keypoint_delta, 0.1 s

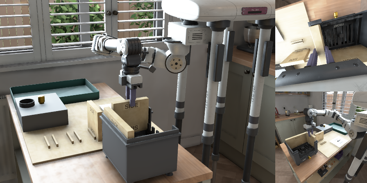R -22 486 1257, -1 100 1, 42 1 -91, 24. Base. Camera 711, 0 33 94, 100 -1 0

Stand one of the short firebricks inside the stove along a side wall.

R498513502511501475492500518 B500500500
